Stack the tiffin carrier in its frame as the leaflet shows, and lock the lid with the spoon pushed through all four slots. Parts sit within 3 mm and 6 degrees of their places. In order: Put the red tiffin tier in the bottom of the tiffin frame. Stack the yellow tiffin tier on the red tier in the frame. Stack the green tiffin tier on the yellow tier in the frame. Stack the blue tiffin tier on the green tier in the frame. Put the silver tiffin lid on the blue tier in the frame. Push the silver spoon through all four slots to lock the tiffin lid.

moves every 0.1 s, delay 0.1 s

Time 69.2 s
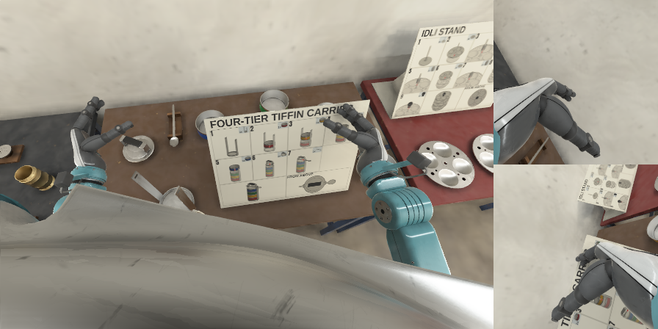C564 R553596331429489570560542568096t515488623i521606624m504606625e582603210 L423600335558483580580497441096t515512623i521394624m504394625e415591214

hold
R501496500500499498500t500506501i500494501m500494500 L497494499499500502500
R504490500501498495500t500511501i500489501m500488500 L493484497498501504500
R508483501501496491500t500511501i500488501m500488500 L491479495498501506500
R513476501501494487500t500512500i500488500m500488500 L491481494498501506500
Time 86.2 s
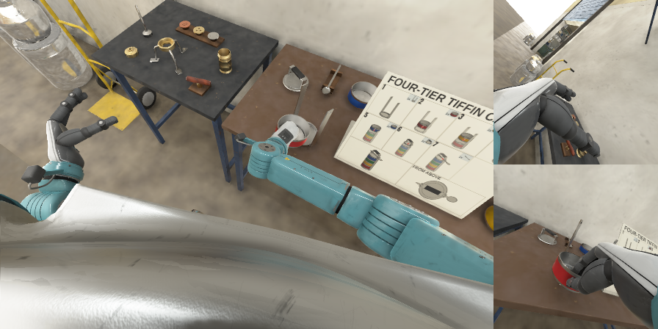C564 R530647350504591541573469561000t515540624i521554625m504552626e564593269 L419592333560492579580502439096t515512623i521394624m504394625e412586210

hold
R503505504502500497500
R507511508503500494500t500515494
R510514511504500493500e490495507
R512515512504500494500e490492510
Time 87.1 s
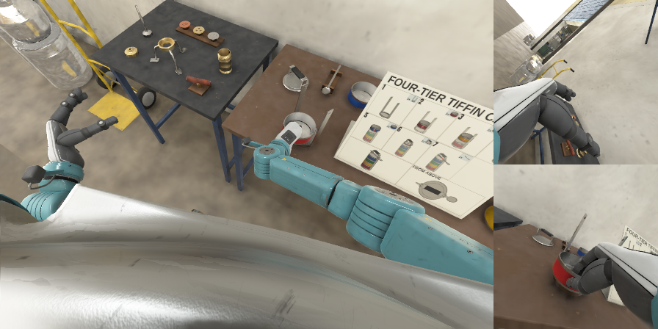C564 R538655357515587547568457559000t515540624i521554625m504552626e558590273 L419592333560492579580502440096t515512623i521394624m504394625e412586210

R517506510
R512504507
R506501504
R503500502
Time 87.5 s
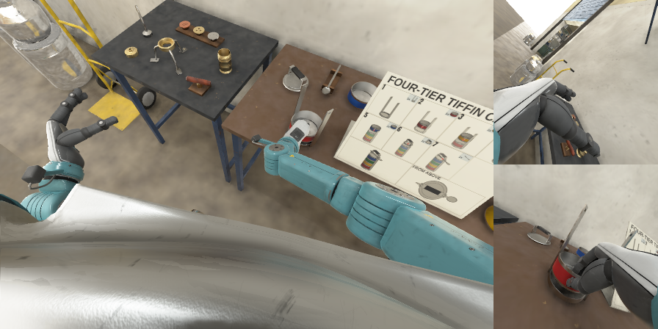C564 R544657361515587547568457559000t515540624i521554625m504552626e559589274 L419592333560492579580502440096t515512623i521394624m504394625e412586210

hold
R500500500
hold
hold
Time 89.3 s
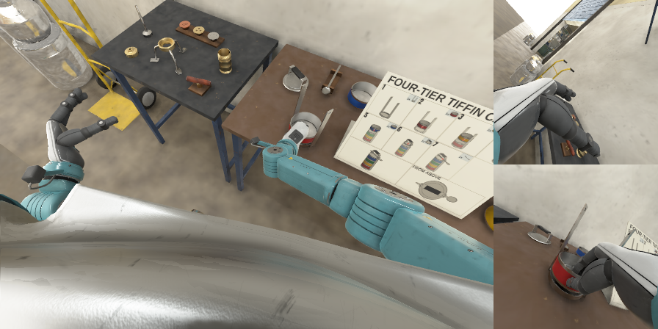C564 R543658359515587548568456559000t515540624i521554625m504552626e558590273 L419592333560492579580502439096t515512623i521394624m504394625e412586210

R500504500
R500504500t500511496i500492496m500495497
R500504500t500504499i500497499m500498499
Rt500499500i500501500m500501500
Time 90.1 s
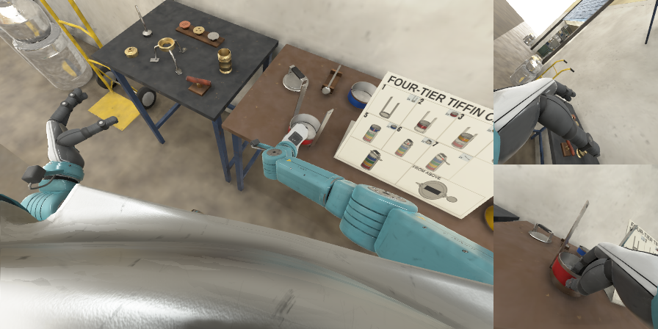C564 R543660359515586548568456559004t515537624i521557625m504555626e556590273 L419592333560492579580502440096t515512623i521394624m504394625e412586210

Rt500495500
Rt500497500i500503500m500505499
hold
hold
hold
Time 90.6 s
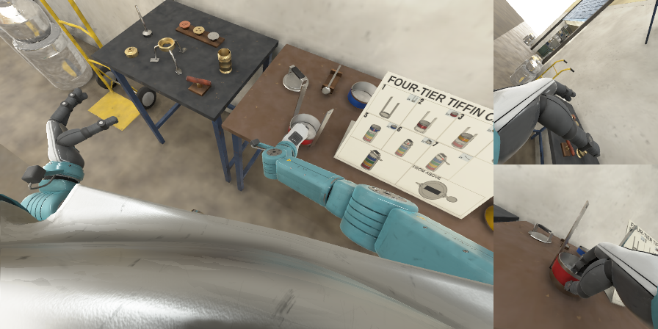C564 R543660359515586548568456559013t515533624i521561625m504561625e556590273 L419592333560492579580502440096t515512623i521394624m504394625e412586210

R500490500t500497500i500502500m500502500
R499480499
R497474494500502500500
R495475486500505501500e517501499
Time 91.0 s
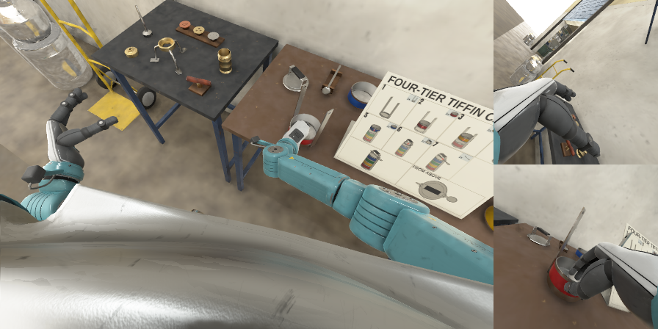C564 R543655359515586548568456558017t515531624i521562625m504563625e560590273 L419592333560492579580502439096t515512623i521394624m504394625e412586210

R499479472500509502500
R508484460500512502500
R518492453499512501500
R525497454499511501500
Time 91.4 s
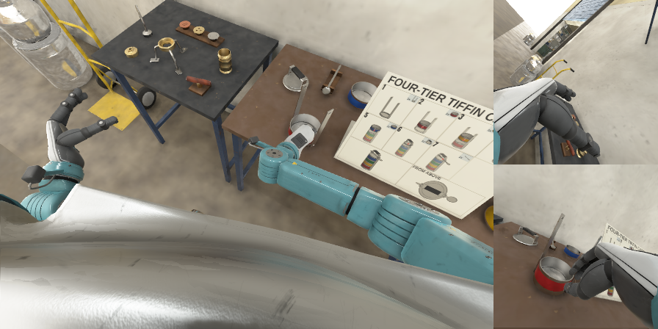C564 R545646343520587545577458548018t515530624i521563625m504563625e572594267 L419592333560492579580502439096t515512623i521394624m504394625e412586210

R531500456500510501500e530508477
R535502459500510501500e532505477
R539502463500509501500e532502475
R542501466500508501500e533499474
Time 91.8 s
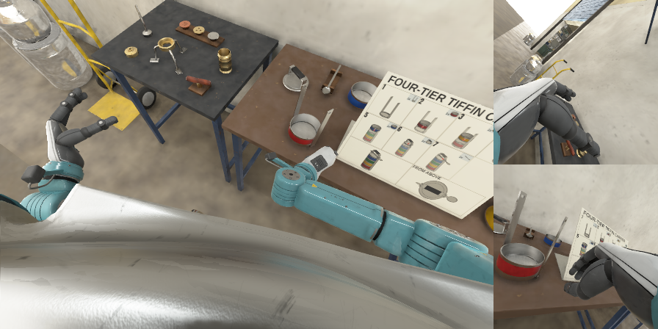C564 R560646326524588542584460537018t515530624i521563625m504563625e585596257 L419592333560492579580502439096t515512623i521394624m504394625e412586210

R544500469500507501500e534495474
R546500472500507501500e534493475
R547500474499507500500e534490475
R548499475499506500500e533487476
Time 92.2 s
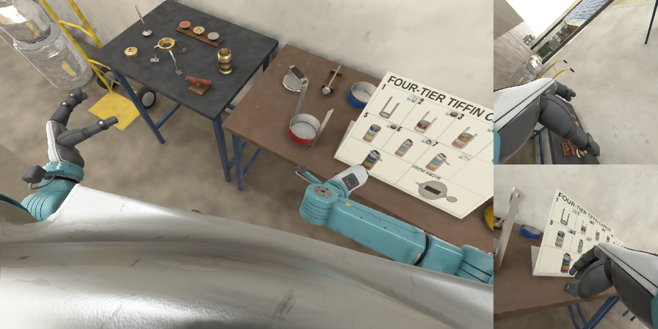C564 R579646314526588539588461529018t515530624i521563625m504563625e600593246 L419592333560492579580502439096t515512623i521394624m504394625e412586210

R549498477500505501500e533483476
R550499479500505501500e531481476
R550499480500505500500e528480477
R550498481500505500500e527478479
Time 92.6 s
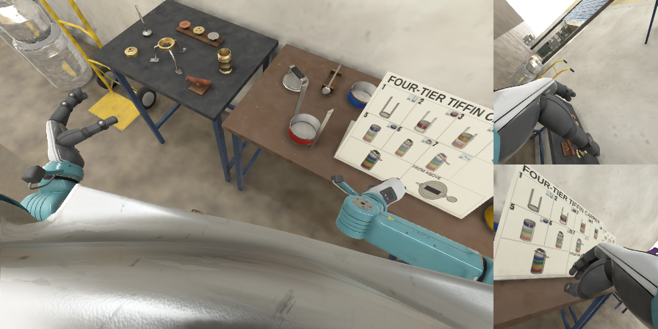C564 R600645304528589537590462522018t515530624i521563625m504563625e613586236 L419592333560492579580502439096t515512623i521394624m504394625e412586210

R550498482500505501500e525475480
R551498483500505501500e523474481
R552498483500504500500e521474482
R552499484499504500500e519474484
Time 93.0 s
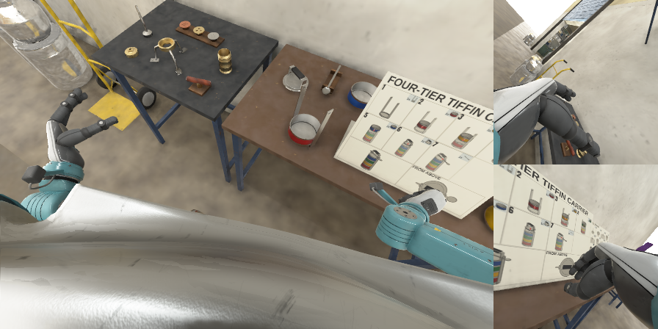C564 R622645297530589535592463516018t515530624i521563625m504563625e623575227 L419592333560492579580502439096t515512623i521394624m504394625e412586210

R552499485499504501500
R551499485500505501500
R552501486500505501500
R552501488500505500500
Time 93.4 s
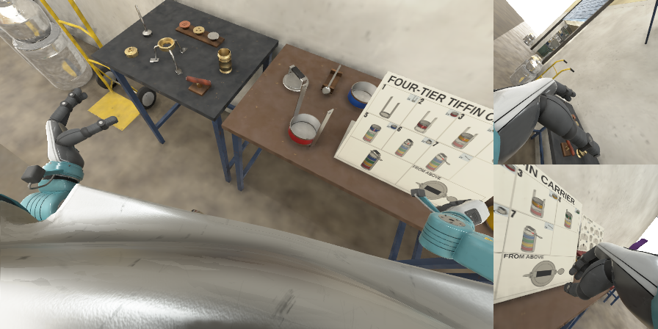C564 R644645291531589533593464510018t515530624i521563625m504563625e629565222 L419592333560492579580502439096t515512623i521394624m504394625e412586210

R552503489500504500500
R553504490500504501500
R553506491500505501500
R552507494500505501500e501499506
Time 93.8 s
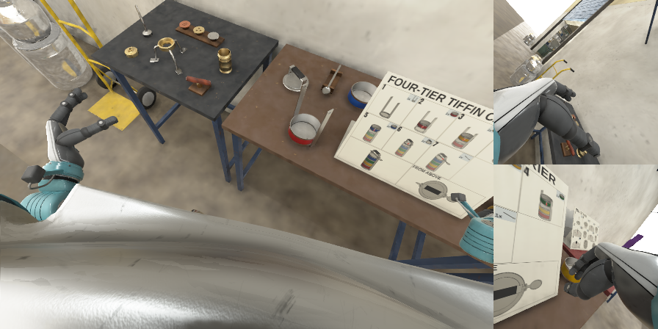C564 R666646287532590531594465504018t515530624i521563625m504563625e631561220 L419592333560492579580502439096t515512623i521394624m504394625e412586210

R548509498500504500500
R542509500500504500500
R529508501
R518505501500502500500
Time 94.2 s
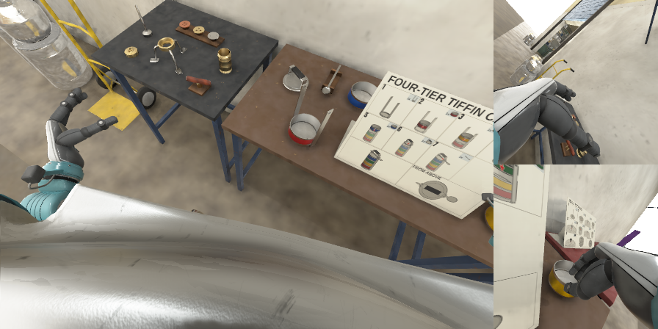C564 R684650286533590529594466499018t515530624i521563625m504563625e629564224 L419592333560492579580502439096t515512623i521394624m504394625e412586210

R509502501
R504501501
hold
hold
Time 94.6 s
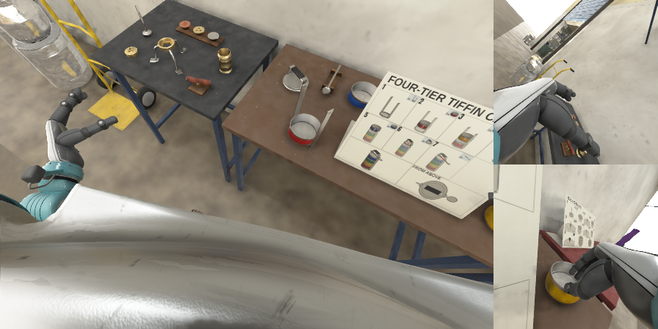C564 R686651286533590529594466498018t515530624i521563625m504563625e629565225 L419592333560492579580502440096t515512623i521394624m504394625e412586210

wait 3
R500508499
R500516498
R500521499
R500521500
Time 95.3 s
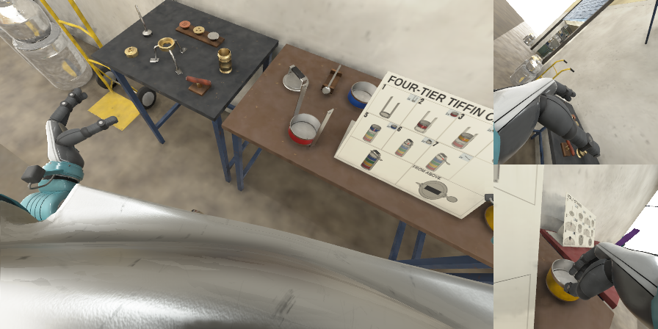C564 R686654286533590529594466498018t515530624i521563625m504563625e628568226 L419592333560492579580502440096t515512623i521394624m504394625e412586210

R500518500
R500513500
R500507500
hold
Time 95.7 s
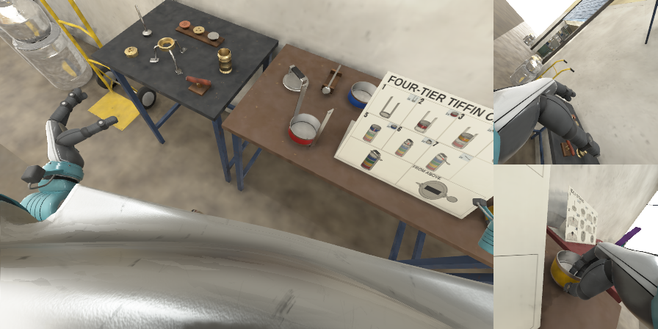C564 R687662286533590529594466498018t515530624i521563625m504563625e623575230 L419592333560492579580502439096t515512623i521394624m504394625e412586210

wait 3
R500501500
hold
R500500500
hold
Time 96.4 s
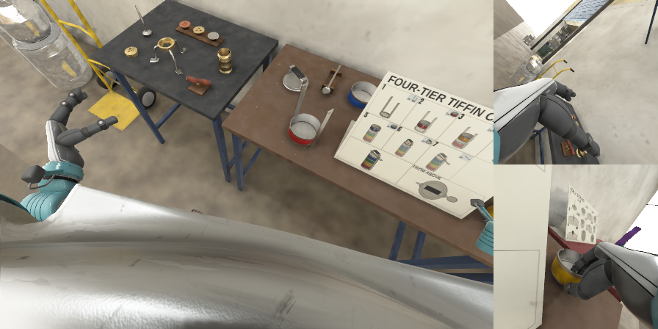C564 R687662286533590529594466498018t515530624i521563625m504563625e623575230 L419592333560492579580502440096t515512623i521394624m504394625e412586210

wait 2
Rt500505500i500495500m500495500
hold
Rt500505500i500495500m500495500
Rt500505500i500494500m500495500
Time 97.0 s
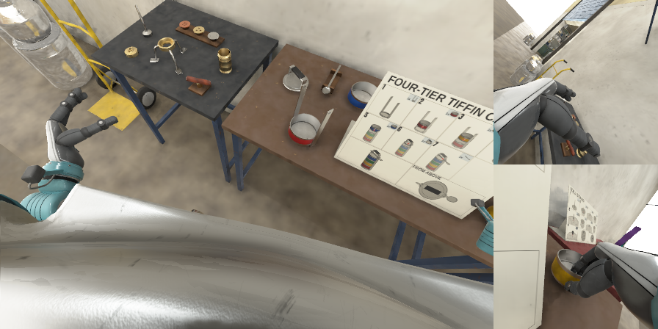C564 R687662286533590529594466498009t515535624i521558626m504558625e623575230 L419592333560492579580502439096t515512623i521394624m504394625e412586210

Rt500504500i500495500m500495500
Rt500504500i500494500m500495500
Rt500499500i500495500m500495500
Rt500506498i500495498m500499499
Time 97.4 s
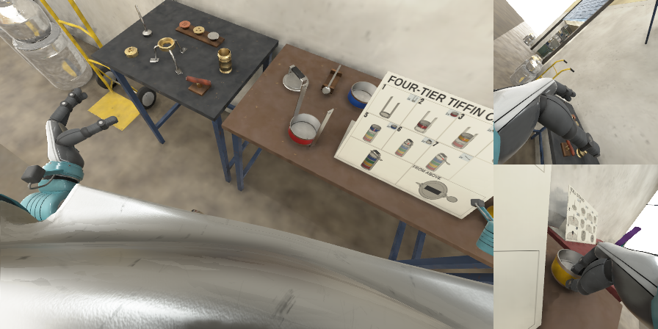C564 R687662286533590529594466498002t515537625i521554626m504554626e623575230 L419592333560492579580502439096t515512623i521394624m504394625e412586210

Rt501513495i499492496m501498498
Rt502519493i499490495m501497497
Ri500494496
Rt503520493i500493496m500494498
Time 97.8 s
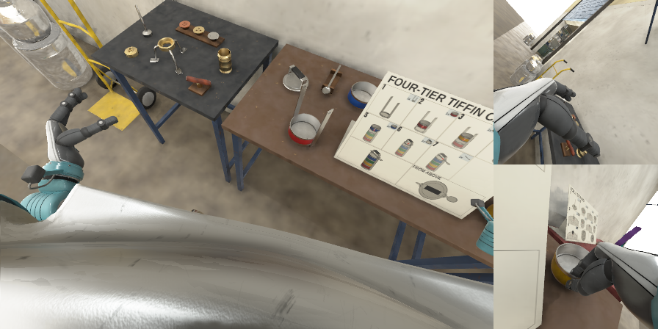C564 R686662286533590529594466498000t514538624i521550626m505553624e623575230 L419592333560492579580502439096t515512623i521394624m504394625e412586210

R500494499
R499484497t502516494i499488495
R497474491500499500500
R494466483500497500500e520461474
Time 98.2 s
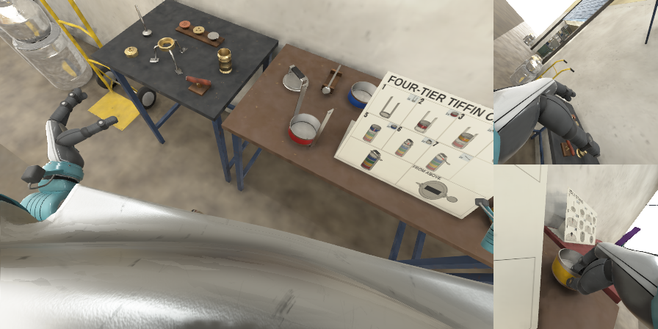C564 R686658285533590529594466498000t516540624i522553626m504553625e625572228 L419592333560492579580502440096t515512623i521394624m504394625e412586210

R486461479500495500500e520454472
R476460480500494500500e516452473
R466465486500494500500e511458480
R458471493500494500500e507467488
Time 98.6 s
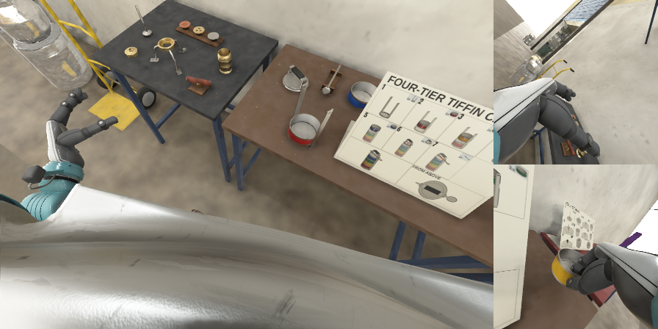C564 R677641277531590531594466506000t516540624i522553626m504553625e634551215 L419592333560492579580502439096t515512623i521394624m504394625e412586210

R451479500500494501500
R448485505500494501500
R447491508500494500500
R446494511500494500500
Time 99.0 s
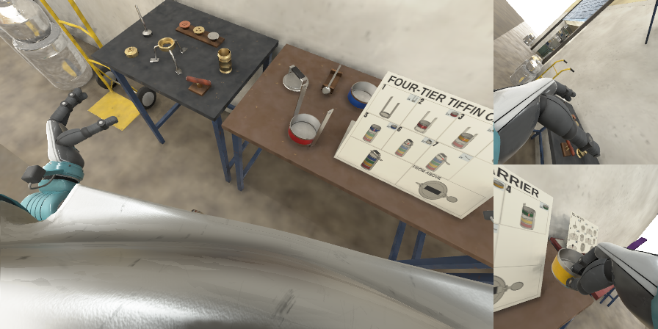C564 R656634278528590534593466514000t516540624i522553626m504553625e635545213 L419592333560492579580502440096t515512623i521394624m504394625e412586210

R446497514500495500500
R448499516500495500500
R448501517500495500500
R448502517500495500500
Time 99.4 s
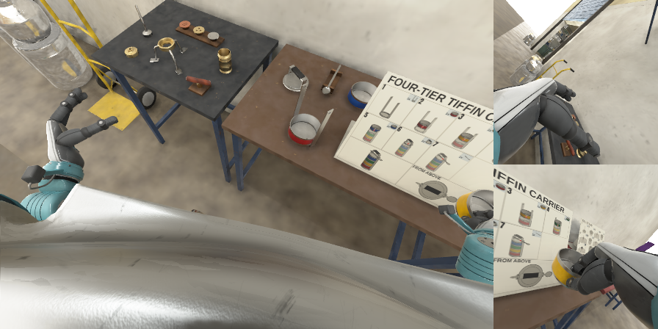C564 R633633284525590535592466521000t516540624i522553626m504553625e632555216 L419592333560492579580502440096t515512623i521394624m504394625e412586210

R448502518500496500500
R448502519501496500500t502515494i497487494m500493496e485536518
R448503519501495500500e482536520
R448503519500495500500e479536521
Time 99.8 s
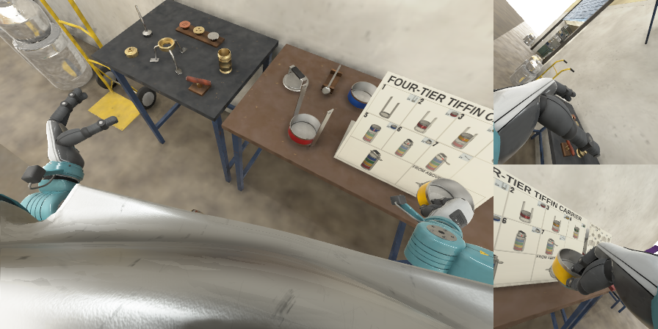C564 R611634292523590537590466526000t515539624i520553626m504552625e626570223 L419592333560492579580502440096t515512623i521394624m504394625e412586210

R449503520500495500500e476535522
R450503521500495500500e474533523
R450503521500494500500e471530524
R450503522500494500500e470527525
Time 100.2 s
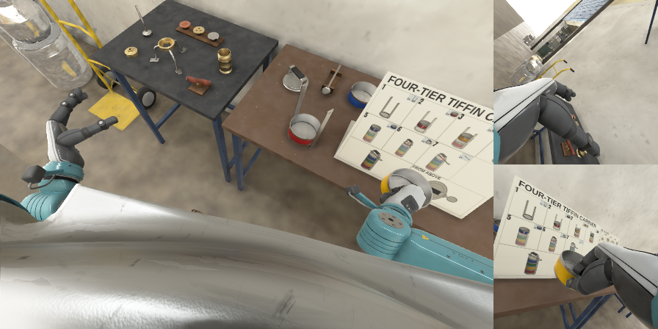C564 R590635300520590538588466533000t515540624i519553626m504552624e615584232 L419592333560492579580502440096t515512623i521394624m504394625e412586210

R450503523501494500500e468524527
R451503524500494500500e467521527
R451502525500493500500e466517527
R452502525500493500500m501496498e466514526
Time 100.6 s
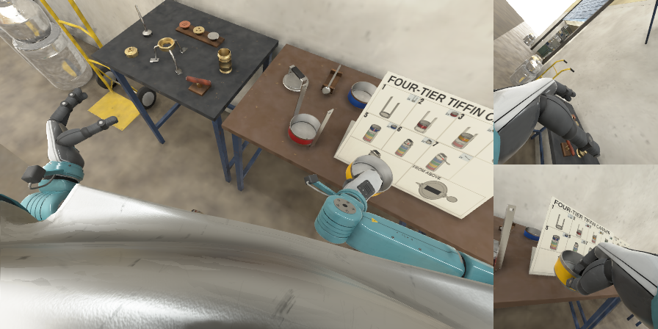C564 R568637310517590540585466541000t516540624i519553626m504552624e601593244 L419592333560492579580502440096t515512623i521394624m504394625e412586210

R453501527500493501500e466510526
R454501529500493501500e466507526
R455501531501492500500e467503526
R457501533501491500500e468501526
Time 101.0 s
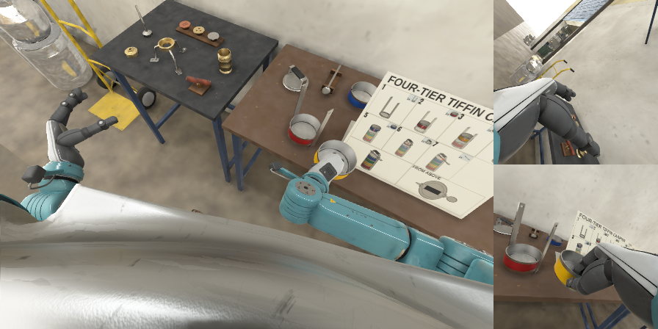C564 R549638322512590542580466549000t516540624i519553626m505552624e586597255 L419592333560492579580502440096t515512623i521394624m504394625e412586210

R459501536500490500500e470498525
R462502538500489501500e471495524
R468503539500489501500e477492522
R477505538500488501500e484490520
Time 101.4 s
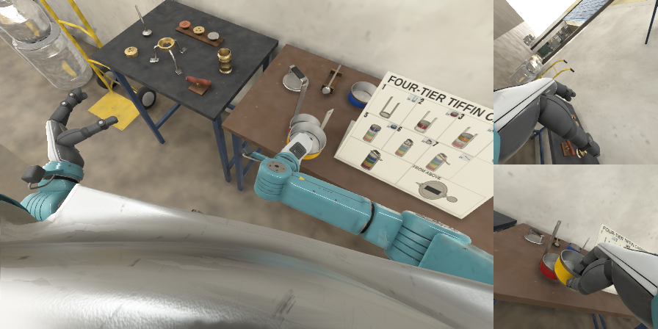C564 R534638336507590543573466559000t516540624i519553626m505552624e576596263 L419592333560492579580502440096t515512623i521394624m504394625e412586210

R489507532501489500500
R501507522501492500500
R506505512500495501500
R505502505
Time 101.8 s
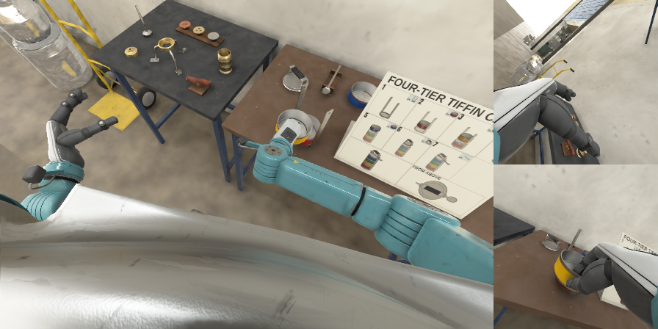C564 R530641348501590543565467569000t516540624i519553626m505552624e573592269 L419592333560492579580502440096t515512623i521394624m504394625e412586210

R503501502500499500500
hold
hold
hold
Rt501515495
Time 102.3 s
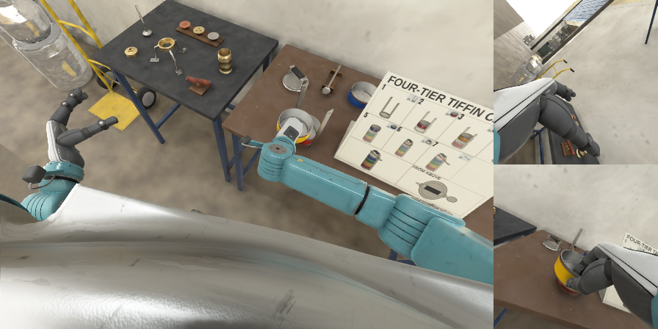C564 R531642349500590543564467569000t516540624i519553626m505552624e573592269 L419592333560492579580502439096t515512623i521394624m504394625e412586210

hold
hold
R505503505500500499500
R511506511500500498500
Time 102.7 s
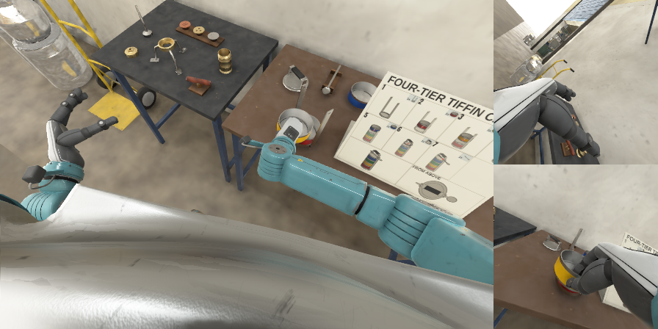C564 R531642349500590543564467569000t515540624i519553626m505552624e573592269 L419592333560492579580502439096t515512623i521394624m504394625e412586210

R515508514500500497500
R518509514
R519509513500500499500
R519508512
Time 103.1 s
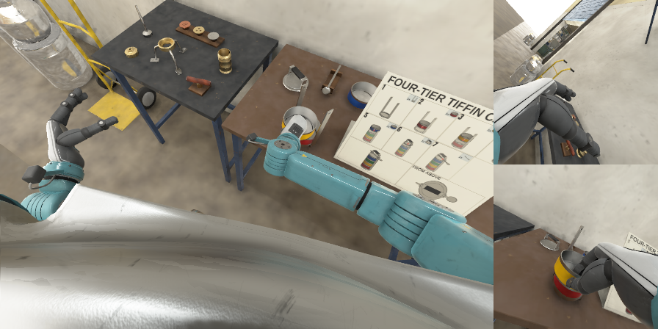C564 R538646355503590543563465569000t515540624i519553626m505552625e574591271 L419592333560492579580502439096t515512623i521394624m504394625e412586210

R515505510
R511503507
R506502504
R503501501
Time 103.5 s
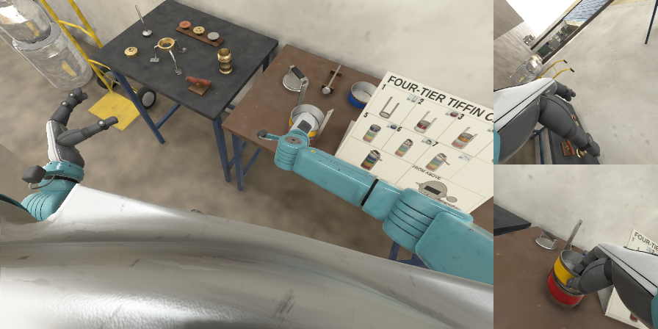C564 R543648359503590543563465569000t515540624i519553626m505552625e575590271 L419592333560492579580502440096t515512623i521394624m504394625e412586210

R501500500
hold
hold
hold
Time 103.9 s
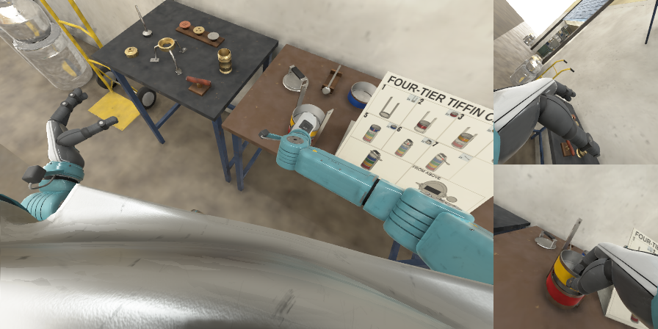C564 R544648359503590543563465569000t515540624i519553626m505552625e575590271 L419592333560492579580502440096t515512623i521394624m504394625e412586210

hold
R500500500
R501501500
R501502500
R500503499
R499504500e499499503
R500505500499500500500t501511496i500489496m500497498
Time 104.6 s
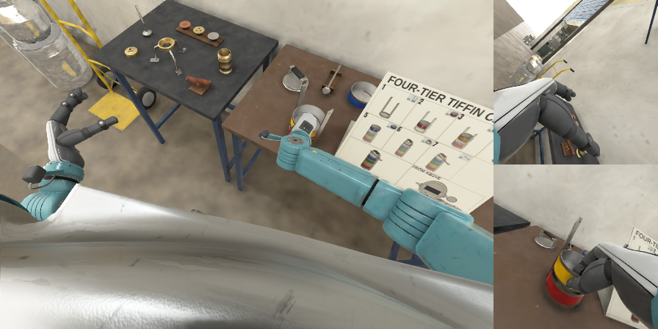C564 R544649359503590543563465569000t515540624i519553626m505552625e575590271 L419592333560492579580502439096t515512623i521394624m504394625e412586210

R500504500t500504499i500496499m500499500
R500503500500500500500t500499500i500501500m500501500
R500501500t500499500m500501500
Rt500498500i500502500m500502500
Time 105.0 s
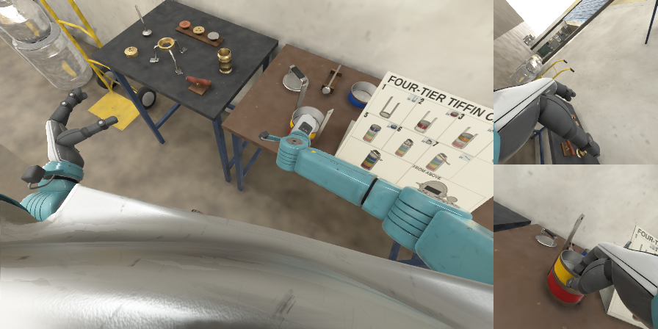C564 R544650359503591542563465570000t515539624i519554626m505553625e575590272 L419592333560492579580502439096t515512623i521394624m504394625e412586210

R500499500t500498500m500502500
Rt500494500i500507500m500506500
Ri501505499m500506500
Rt500497500
